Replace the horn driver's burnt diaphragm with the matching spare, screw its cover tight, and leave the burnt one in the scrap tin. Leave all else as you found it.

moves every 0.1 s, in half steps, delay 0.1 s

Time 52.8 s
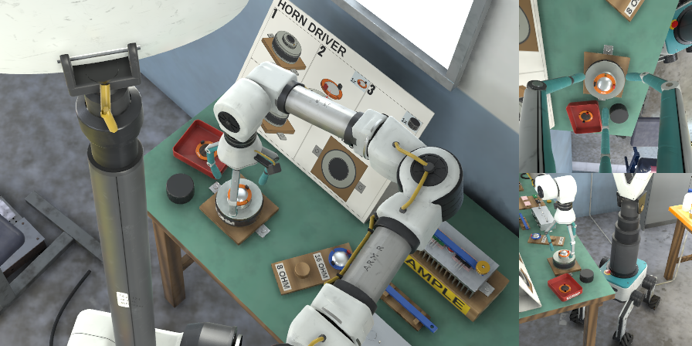C561 R501887458499600500410500456091t500448700i545526699m455526699e576798412

R422488524500366500500e439508541
R415496526500362500500
R411498528500360500500
R411498528502360500500
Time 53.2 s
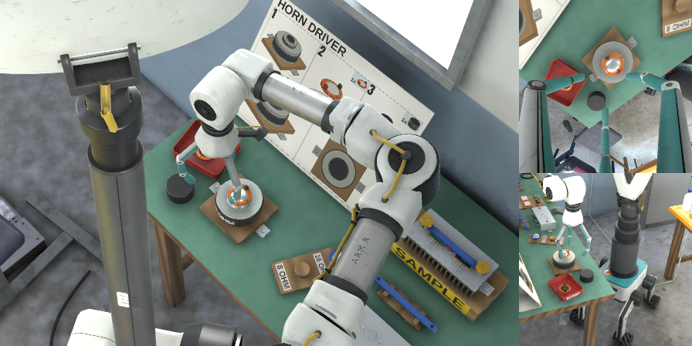C561 R490885462500600500463500407091t500448700i545526699m455526699e566799418

R417504526502360500500
R428514523502360500500
R446532515502364500500
R466548509502368500500
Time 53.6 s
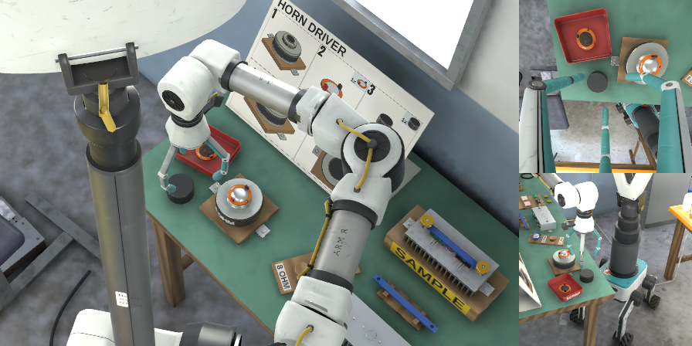C561 R476886467500600500542500409091t500448700i545526699m455526699e554802425

R482554504502384500500e486534508
R492548502502408500500
R496534500502440500500
R498518498502468500500
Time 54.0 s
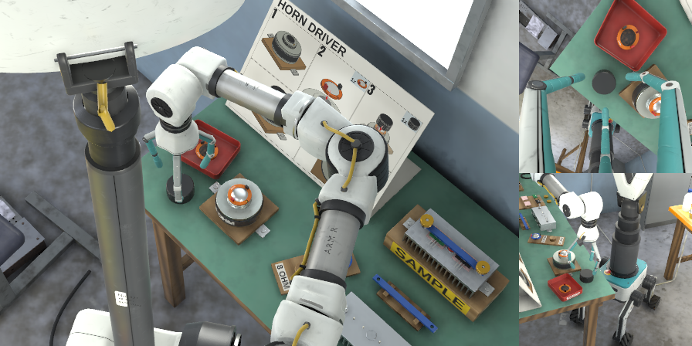C561 R472894468500600500590500456091t500448700i545526699m455526699e550807427

hold
R498500498500496500500
hold
hold
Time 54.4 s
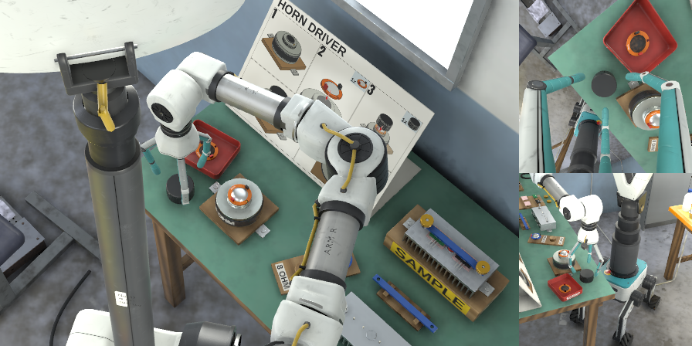C561 R472896468500600501595500469091t500448700i545526699m455526699e550809427

hold
R496512498t500503500i498499500m503499500
R494526498t500505500i496498500m504498500
R494540496t500505500m504498500
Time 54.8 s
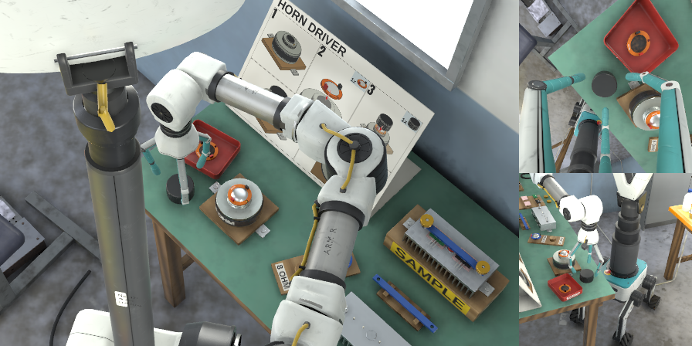C561 R472897468500600500595500469088t500450700i544525699m457525699e550809427

R496544498t500505500i496498500m504497500
R496538498t500505500i496497500m504497500
R498530498t500505500i496497500m504497500
R498516498500500500500t500505500i496497500m504498500
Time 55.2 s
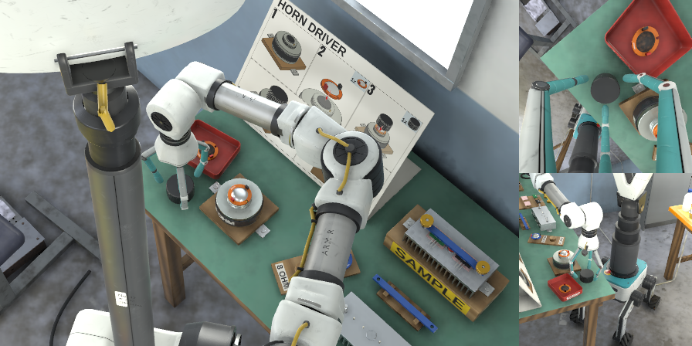C561 R471904468500600500595500469076t500456700i539522700m462522699e549813427

Rt500505500i495498500m504498500
Rt500505500i495498500m504498500
Rt500505500i495498500m504498500
Rt500505500i496497500m504498500
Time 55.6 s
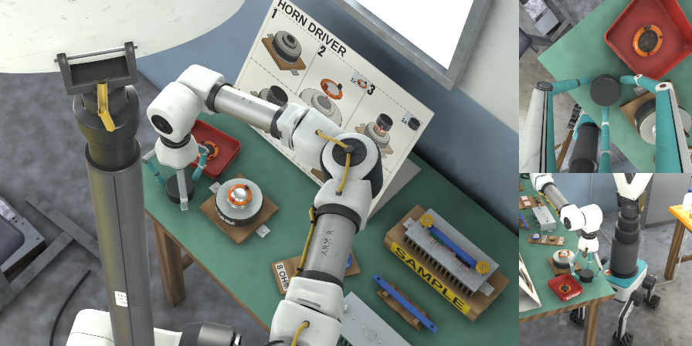C561 R471906468500600500595500469064t500463700i533519700m466519699e548814427

Rt500505500i496497500m504498500
Rt500505500i496497500m504498500
Rt500501500i495498500m504497500
Rt500505499i494496499m506496499
Rt500513497i484491496m516490496
R498490500500494500500t500521494i475485492m526486492
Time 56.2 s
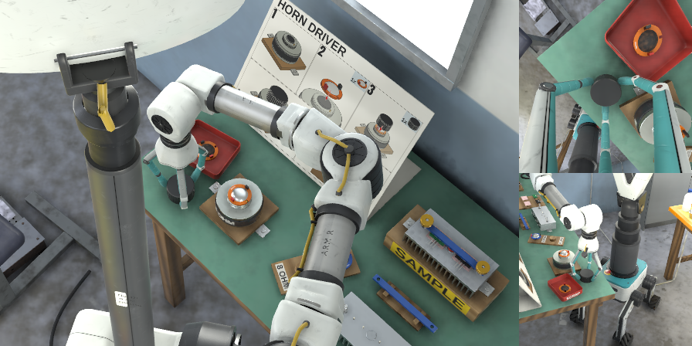C561 R472906468500600500595500469055t500467700i529517700m470517700e549814427

R498476500500482500500t500522494i474485491m527484491
R498450500500456500500i474485491
R498424498500422500500t500519495
R498404498500394500500
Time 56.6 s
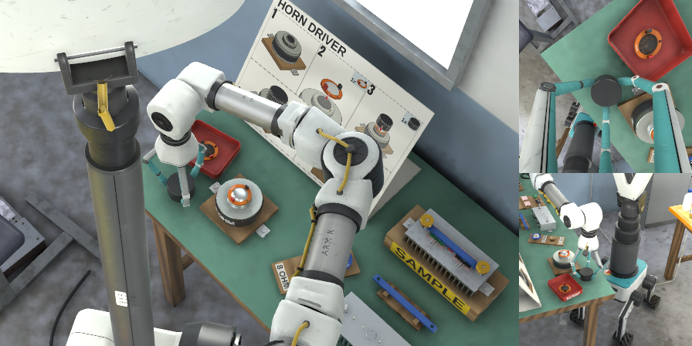C561 R472903468500600500598500478052t500470699i528517699m471518699e549813427

R500396496500376498500
R514404492500368498500
R536426485500364498500
R562452477500362500500e563482473
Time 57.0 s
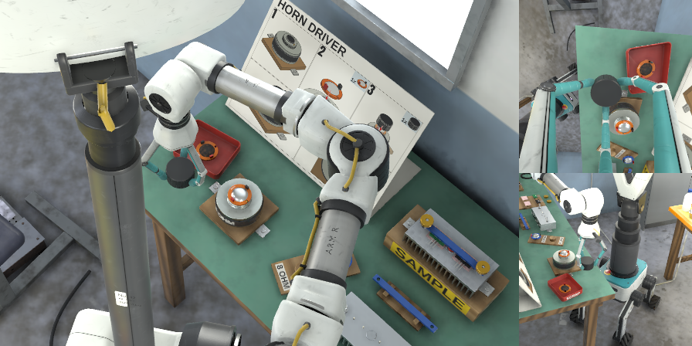C561 R472887468500600500591500542052t500469699i528516699m471518699e550805426

R585476470498362500500e581492464
R599488466498362500500
R603496464498362498500
R599500464500364500500
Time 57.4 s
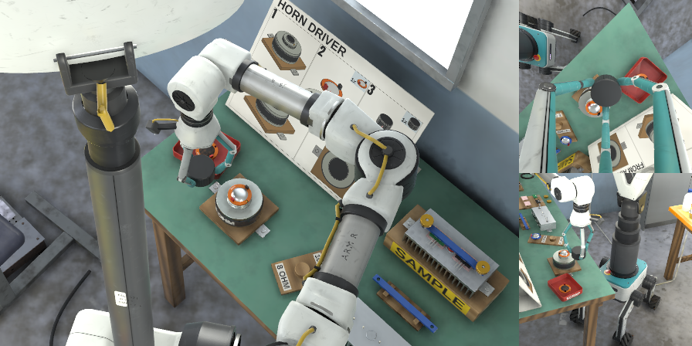C561 R485881464500600500534500594052t500469699i528516699m471518699e563803421

R589508468500368498500
R569516473500386498500
R544524485498410498500
R520522490498440498500
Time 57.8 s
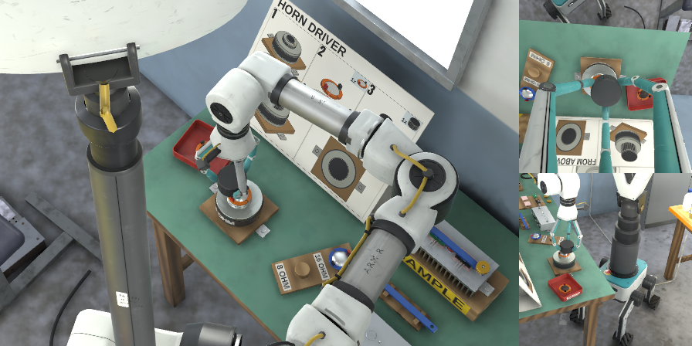C561 R500883459500600501461499592052t500469699i528516699m471518699e576805412

R506514496
hold
R498500498500496500500
hold
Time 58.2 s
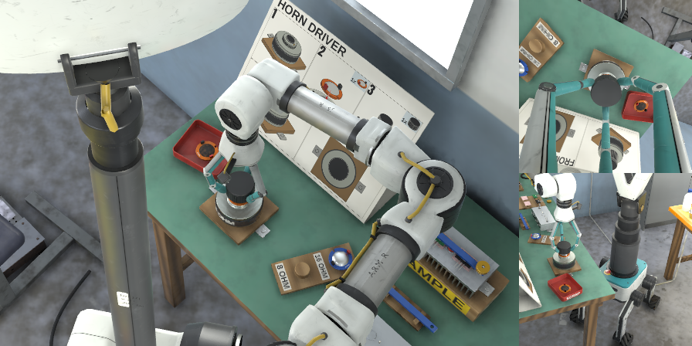C561 R503886458500600500438500579052t500469699i528516699m471518699e578807411

R498498500
hold
Rm526482491
R496502498
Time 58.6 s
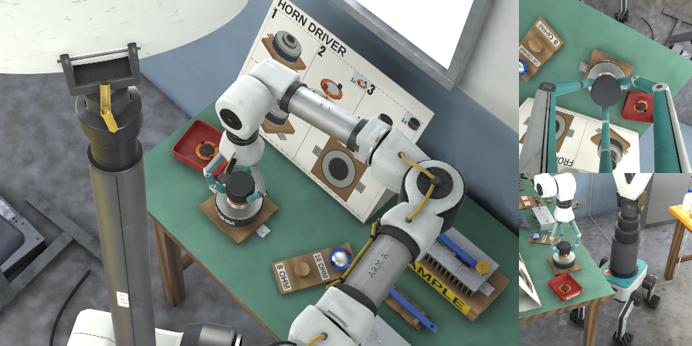C561 R503886458500600500438500578052t500469699i528516699m471518699e578807411

R496508496
R496514496e500502500
R496516498
R498516498
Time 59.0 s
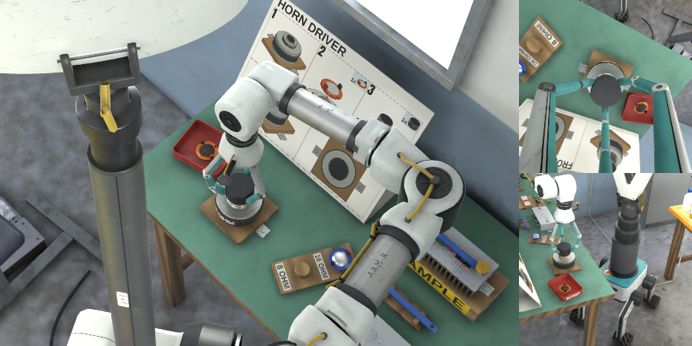C561 R503888458500600500438500578052t500469699i527516699m470517699e578808411

R498516498
R498516498
R498516498
hold
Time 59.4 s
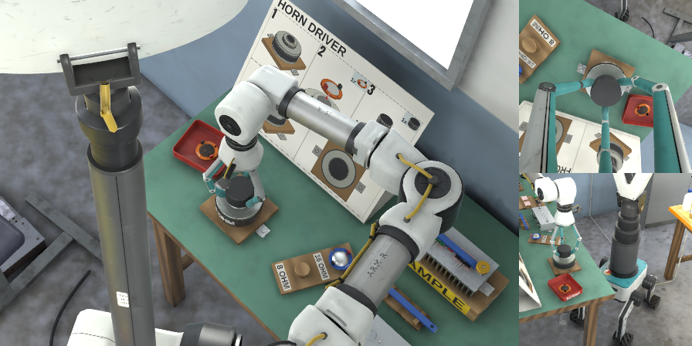C561 R503891458500600500438500578052t500469699i527516699m470517699e578809411

hold
hold
R498500500500520500500t500522494i472484491m530483490
R498500500500542500500t500524494i471483490m532482489
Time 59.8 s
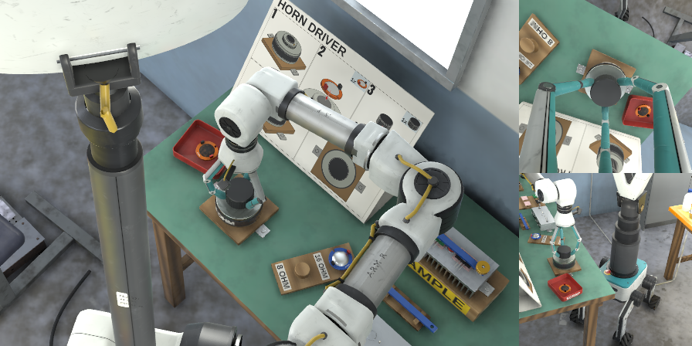C561 R503892458500600500438500579052t500469699i528516699m470517699e578809411

R496500500500578500500i470483490m532481489
R496500500500608500500i469483489
R494500500500628500500
R496500500500638500500e498498502
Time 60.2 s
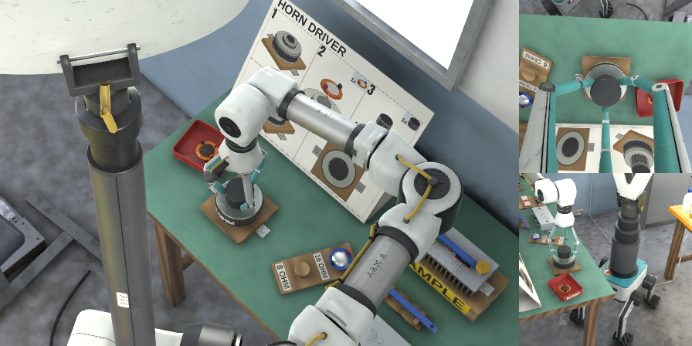C561 R503892458500600500479500598052t500469699i528515699m471517699e578810411

R496500500500640500500
R496500502500640500500
R496500502500640500500
R496500502500640500500m531480488
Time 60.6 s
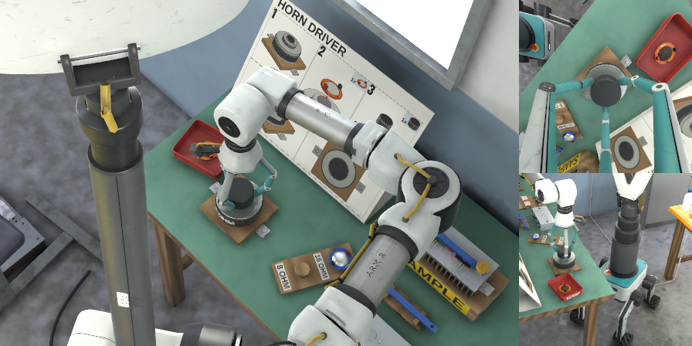C561 R503892458500600500555500583052t500469699i528516699m471517699e578809412

R496500502500640500500e500498500
R498500502502640500500
R498500502502640500500
R498500500502642500500
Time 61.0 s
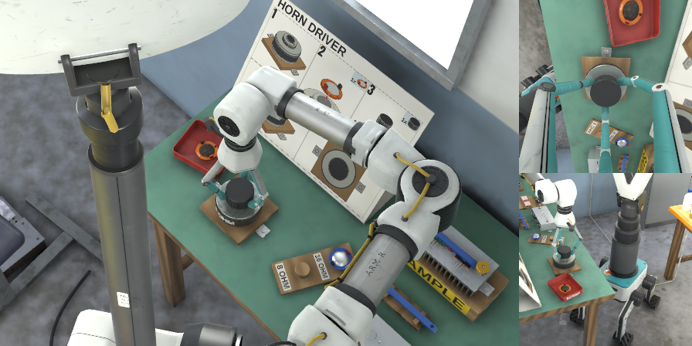C561 R503892458500600500598500518052t500469699i527516699m470517699e577809412

R498500502500642500500
R500500500500640500500e502498498
R500500500500640500500
R500498500500640500500
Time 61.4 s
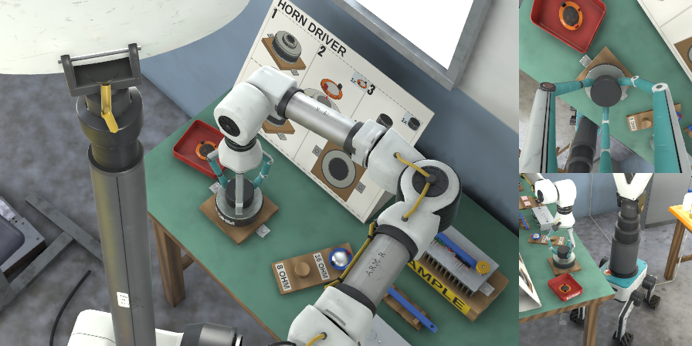C561 R503892458500600500581500442052t500469699i527516699m471517699e577809412

R500500500500640500500
R500500500502640500500e504496496
R500500498502640500500
R500498498502640500500
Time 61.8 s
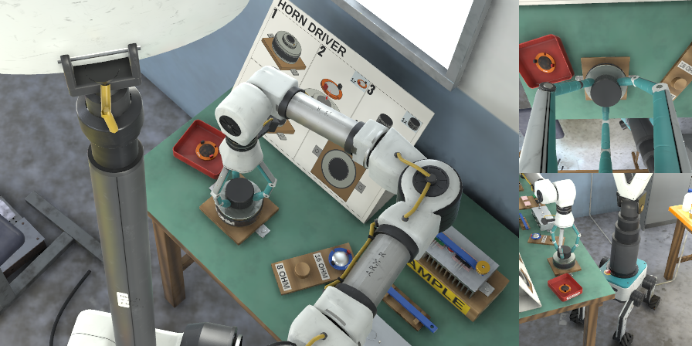C561 R503892458500600500514500401052t500469699i528516699m471517699e578808412

R500500498500642500500
R498498498500642500500
R498498498500640500500e502496498
R498500498500640500500
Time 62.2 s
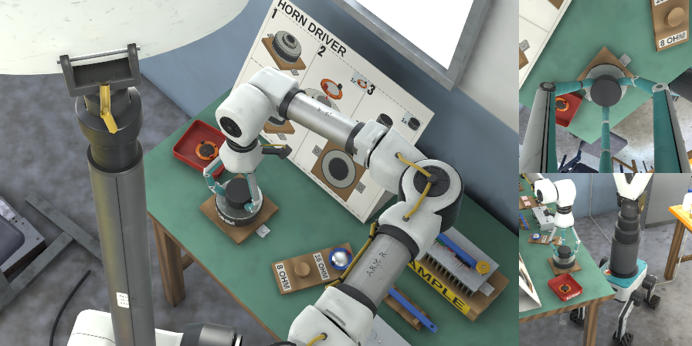C561 R503892458500600500438500421052t500469699i528516699m471517699e578808411

R498498498500640500500i469483489m530479489
R498498498500640500500
R496498498500640500500e500496500
R496500498500634500500
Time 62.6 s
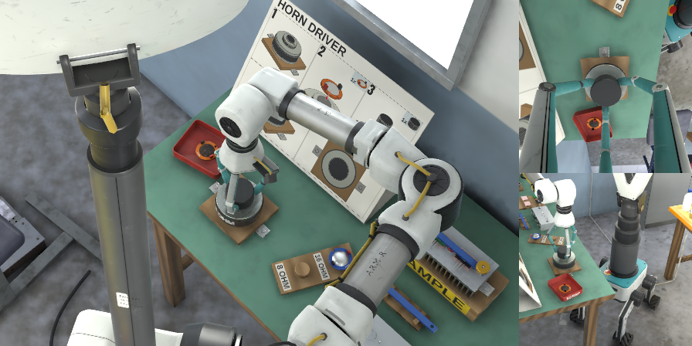C561 R503892458500600500401500489052t500469699i528516699m471517699e578807411

R496498498502596500500
R498498498502554500500
R498498498500520500500
hold
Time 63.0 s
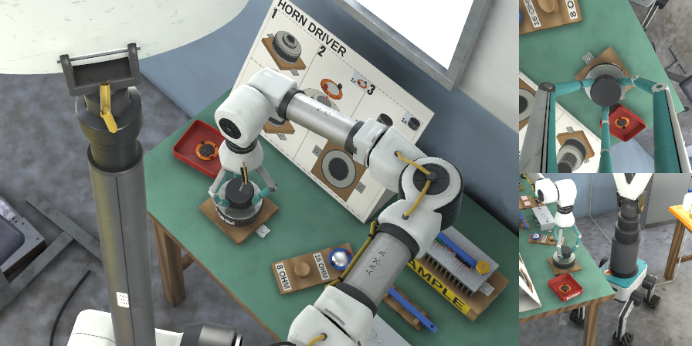C561 R503892458500600500408500540052t500469699i528516699m471517699e578806411

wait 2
Rt500512497i484491496m516489496
Rt500499500i500500501m500500501
R498498500500498500500i501500500m499500500
R498498500500490500500t500499500i501501500m499501500
R498498500500452500500t500499500i501501499m499501499
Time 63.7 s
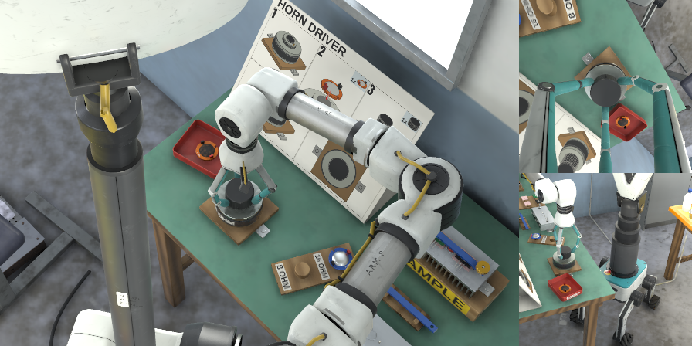C561 R503892458500600500409500541056t500467699i529517700m469518700e578806411

R496496500500408500500t500498500i502501500m498501500
R496496500500374500500t500495500i504502500m497502500
R496496500500360500500m498501500e500502500
R496496500502356500500
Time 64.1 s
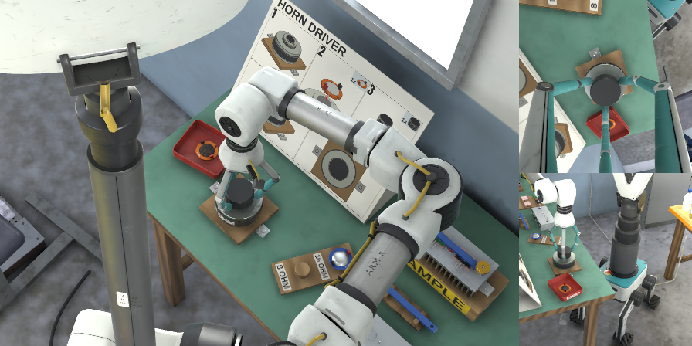C561 R503892458500600500400500501061t500464699i532518699m467519699e578807412

R498496500502354498500
R498496500500354498500
R498498500500354498500
R498498498500354500500e502504498
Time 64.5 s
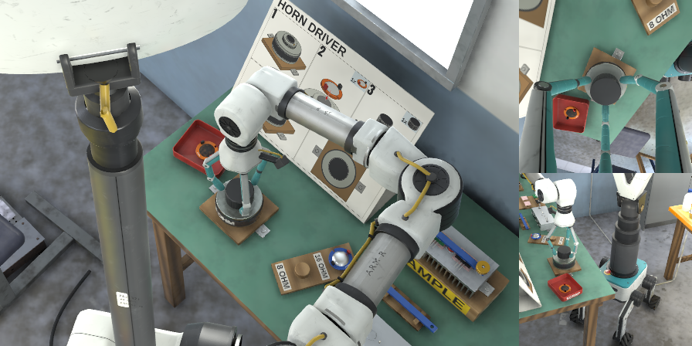C561 R503892458500600500432500427065t500461699i534520699m466519699e578807412

R498498498500354500500
R498498498500356500500
R498498498500356500500
R498498498500354500500
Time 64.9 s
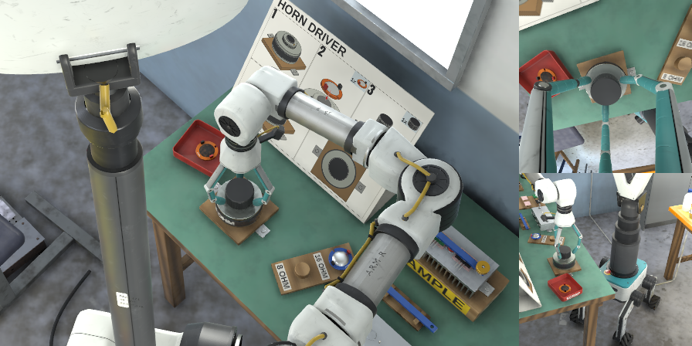C561 R503892458500600500509500400065t500461699i534520699m466519699e578807412

R498498498500354500500
R498498498500354500500e504502498
R498498498500354500500
R498498500500354500500
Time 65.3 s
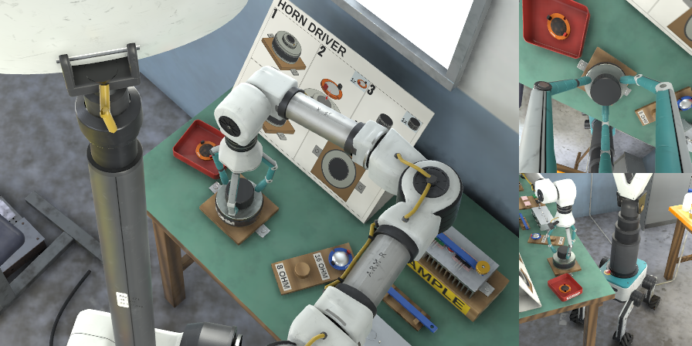C561 R503892458500600500580500440065t500461699i534520699m466519699e578809412

R498496500500354500500
R498498498500354500500
R498498498500354500500e502502498
R498498498500354500500
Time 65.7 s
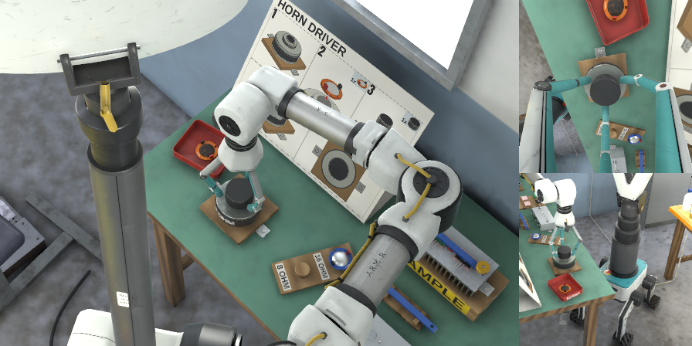C561 R503892458500600500598500519065t500461699i534520699m466519699e578809412

R498498498500356500500
R498498498500356500500
R498498498500354500500
R498498498500354500500e500500500
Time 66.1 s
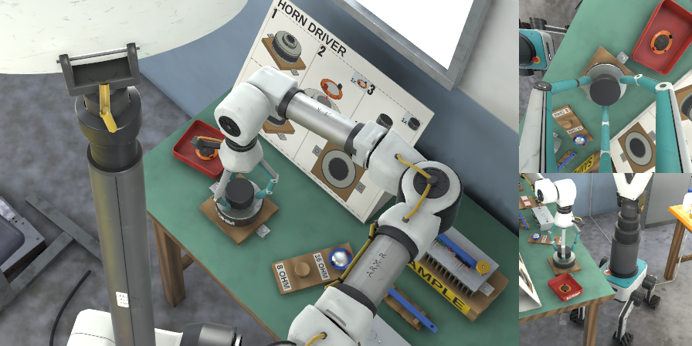C561 R503892458500600500552500585065t500461699i534520699m466519699e578809412

R498498498500354500500
R498498500500354498500
R498498500500362500500
R498498500500400500500
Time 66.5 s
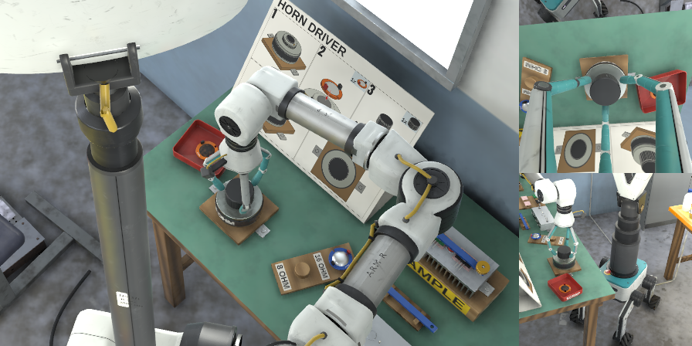C561 R503892458500600500472500596065t500461699i534520699m466519699e578809412

hold
hold
hold
hold
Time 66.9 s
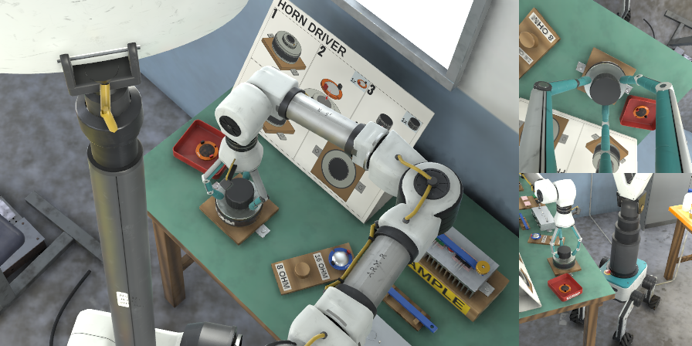C561 R503892458500600500434500575065t500461699i534520699m466519699e578810411

hold
Rt500504500i496498500m504498500
hold
R498498498502504498500t500504500i496498500
R498498498502514498500t500504500i496498500m504498500
R496498498502552500500t500499500i496497500m504498500
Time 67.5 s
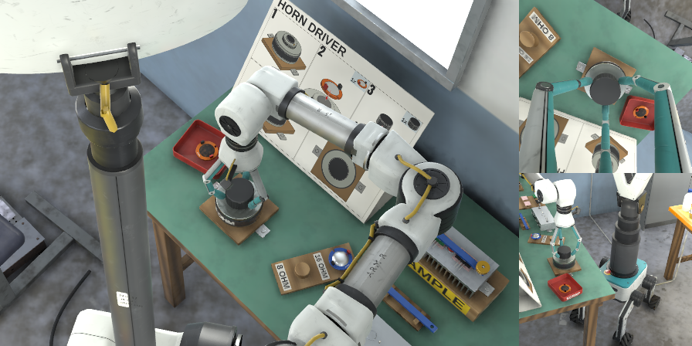C561 R503892458500600500434500575058t500465699i530518699m470518699e578810412

R498498498500594500500i501500500m504498500e502496498
R498498498500626502500t500506499i493497499m506496499
R498498498500640500500t500516497i481490495m518488495
R498498498500644500500t500525494i469483490m529482490
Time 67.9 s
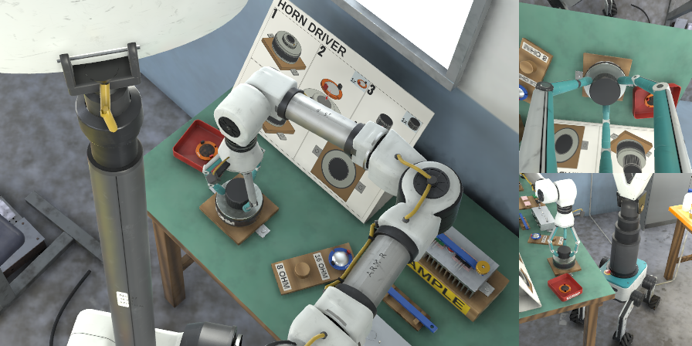C561 R503892458500600500471500596056t500465699i530516700m472518699e578809412

R498498498500646500500t500525493i469482488m532480488
R498498498500646500500i470482489e502498498
R498496498502646500500
R498496498502646500500
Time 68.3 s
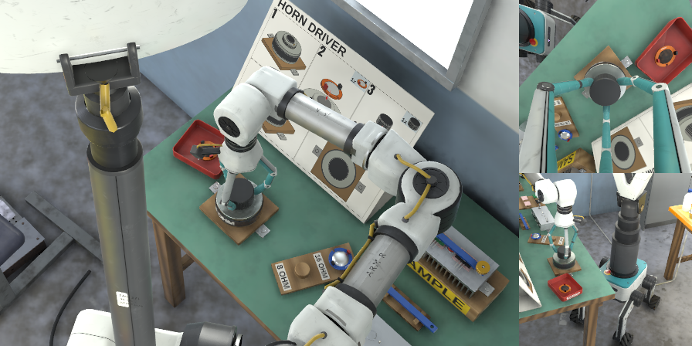C561 R503892458500600500551500586052t500468698i528516699m473518699e578810412

R498496498502644500500i469483489m530479489
R498496498500644502500e502498498
R496496498500646502500
R496496498500646500500
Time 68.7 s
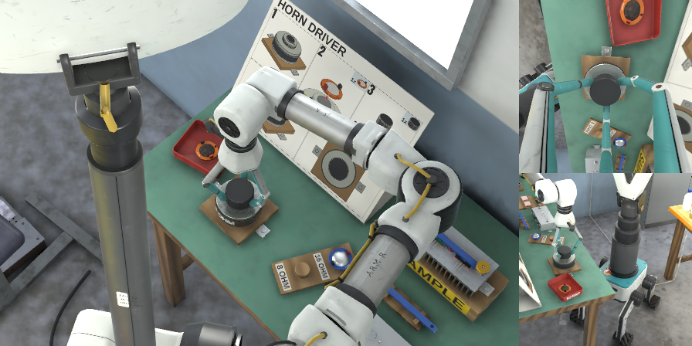C561 R503892458500600500598499521052t500468698i527516699m473518699e578809412

R496496498502646500500
R496496500502646500500
R496496500502646500500e504498498
R496496500502646500500
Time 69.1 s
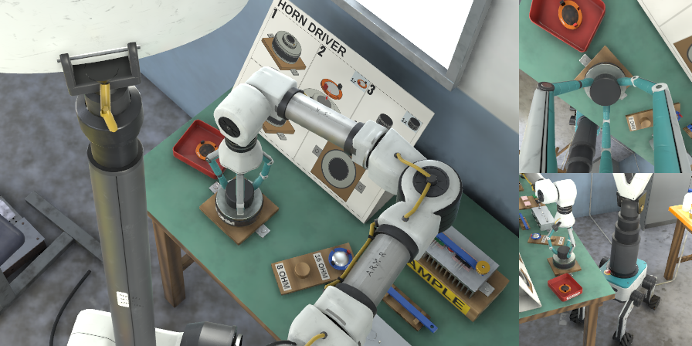C561 R503892458501600500581500441052t500468698i527516699m473518699e578809412

R496496500500644500500
R496496500502644500500
R496496500502646502500e502496498
R496496500502646500500
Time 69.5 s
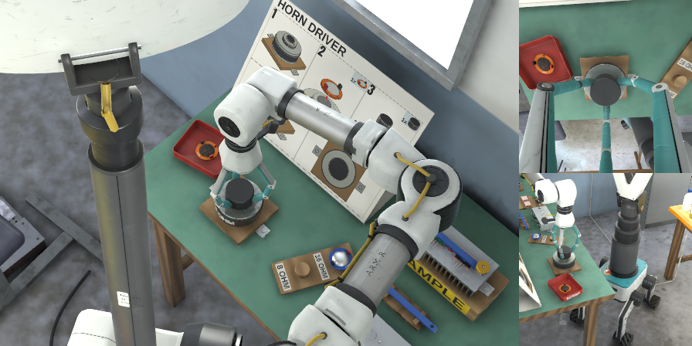C561 R503892458501600500511500401052t500468698i527516699m473518699e578808412

R498496500502646500500
R498496500500644500500
R498496500502646500500e502496498
R498496500502646500500
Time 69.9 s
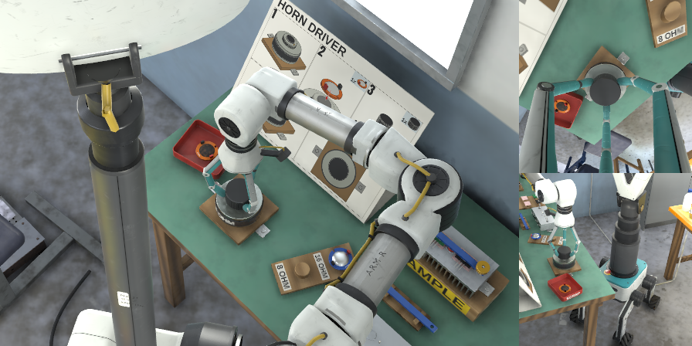C561 R503892458500600500434500425052t500468698i528516699m473518699e578808412

R498496500502646500500
R498496500500646500500
R498496500500638500500t500523494i469484489e502494498
R498496500500598500500
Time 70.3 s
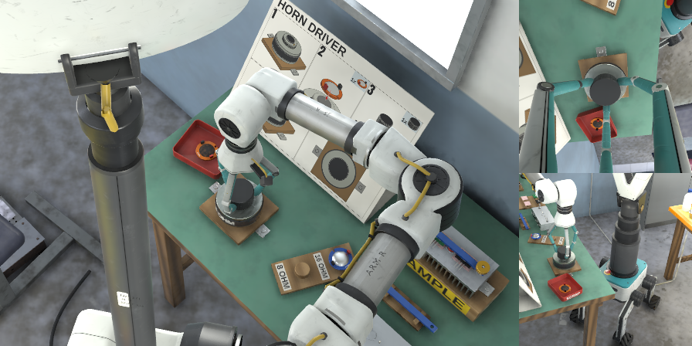C561 R503892458500600500400500499052t500468698i528516699m473518699e578807412

R498496500500554500500
hold
hold
hold
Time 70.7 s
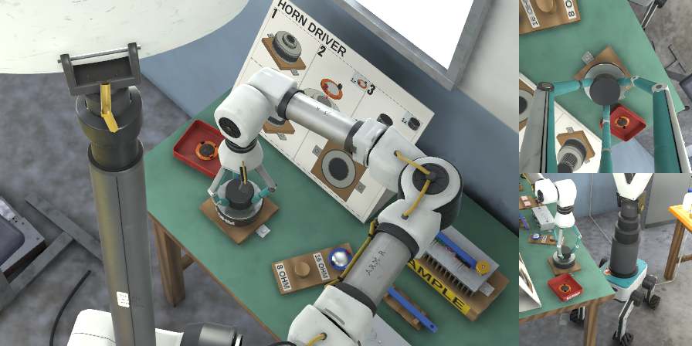C561 R503892458500600500409500541052t500467698i527516699m473518699e578806412

hold
Rt500512498i484492496m516489496
Rt500499500i500500501m500500501
R498496500500498498500i501500500m499500500
R498498500500490498500t500499500i501501500m499501500
R498498498500452498500t500499499i501501499m498501499
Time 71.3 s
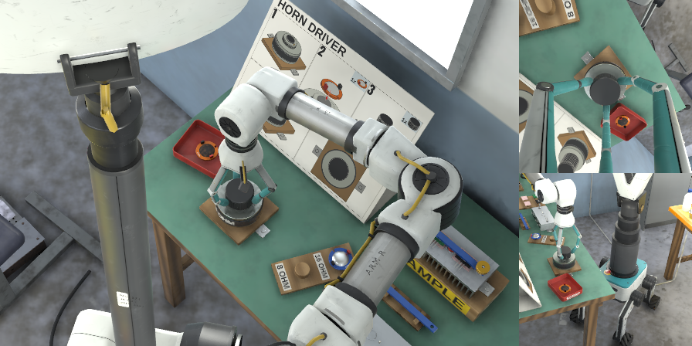C561 R503892458500600500409500541056t500465699i530517700m472519700e578806412

R498498498500408500500t500498500i501501500m498501500
R498498496500374500500t500497500i502501500m497501500
R498500496500360500500t500498500m498501500
R498498498500356500500i502501500m498501500e502504498
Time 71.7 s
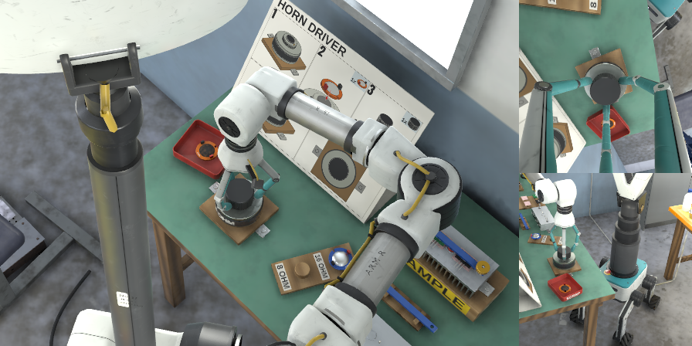C561 R503892458500600500400500501060t500463698i531518700m470520699e578807412

R498498498500354498500t500500501i502501500m498500500
R498498498500354498500t500499501
R498498498500354498500
R498498498500354500500m499500500
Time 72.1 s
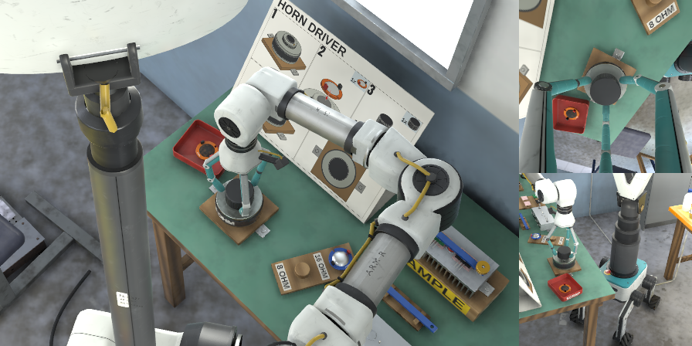C561 R503892458500600500432500427064t500462699i533519700m467520699e578807412

R500498498500354500500e506504496
R498498498500354500500
R498498498500354500500
R498498500500354498500
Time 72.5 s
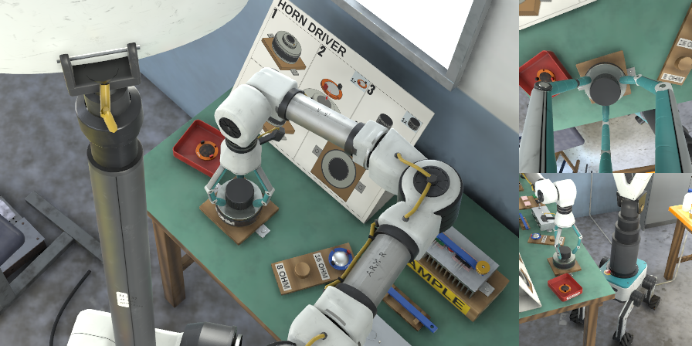C561 R503892458500600500509500400065t500461699i533519700m467520699e578808411

R498498500500356498500
R498496498500356500500e502500498
R496498498500354500500
R498498498500354500500
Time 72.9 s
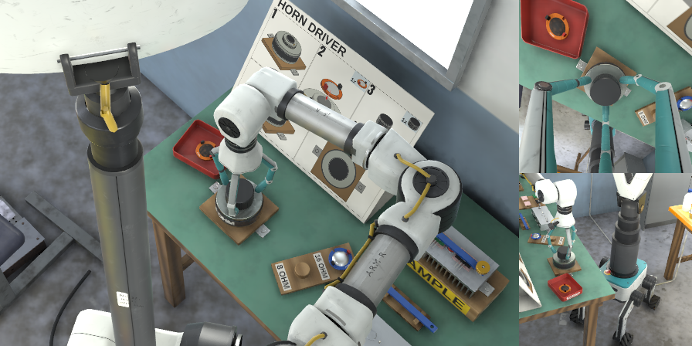C561 R503892458500600500579500439065t500461699i533519700m467520699e578809412

R498498498500354500500
R498498498500354500500
R498498498500354500500
R498498498500354498500e500500500
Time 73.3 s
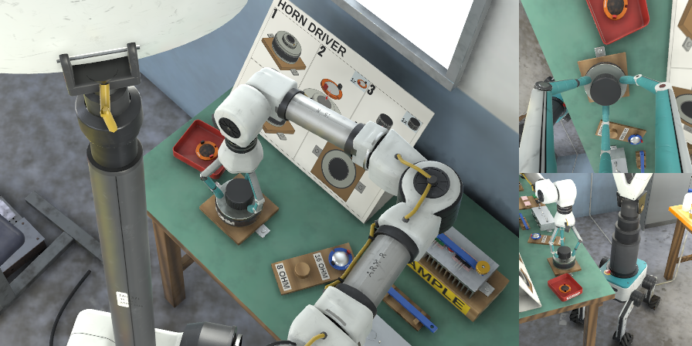C561 R503892458500600500598500518065t500461699i533519700m467520699e578809411

R498498500500354498500
R498496500500354498500
R498498498500354500500
R498498498500356500500
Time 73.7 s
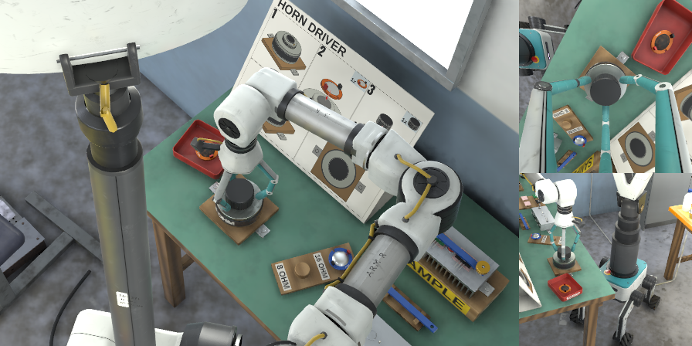C561 R503892458500600501552499585065t500461699i533519700m467520699e578809412

R498498498500356500500e502502498
R498496500500354498500
R498496500500362498500
R498498498500400498500
